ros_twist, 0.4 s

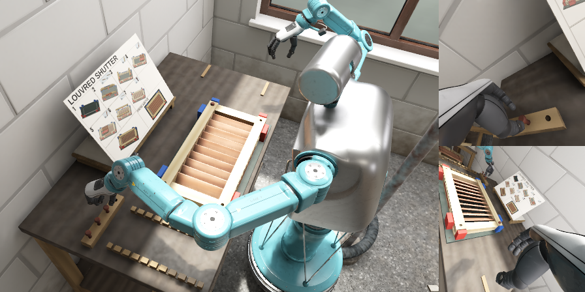R 342 -360 234, 1 0 -100, 87 50 0, 48, tips 15 15 124, 21 78 125, 4 78 125. L 678 431 73, 0 0 -100, -91 -42 0, 14, tips 15 -26 125, 15 -68 125, 6 -44 74. Base. Camera 189 851 1040, 19 -62 -76, -93 -37 7

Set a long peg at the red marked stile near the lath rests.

right_twist: {linear: {x: 0.000, y: 0.000, z: 0.000}, angular: {x: 0.00, y: 0.00, z: 0.00}}
right_gripper: {position: 0.048}
right_thumb: {thumb_x: 0.000, thumb_y: 0.000, thumb_z: 0.000}
right_index: {index_x: 0.000, index_y: 0.000, index_z: 0.000}
right_middle: {middle_x: 0.000, middle_y: 0.000, middle_z: 0.000}
left_twist: {linear: {x: -0.004, y: 0.002, z: -0.067}, angular: {x: 0.00, y: 0.00, z: 0.00}}
left_gripper: {position: 0.012}
left_thumb: {thumb_x: 0.003, thumb_y: -0.010, thumb_z: 0.000}
left_index: {index_x: 0.000, index_y: 0.004, index_z: 0.000}
left_middle: {middle_x: 0.000, middle_y: 0.000, middle_z: 0.000}
cmd_vel: {linear: {x: 0.000, y: 0.000}, angular: {z: 0.000}}
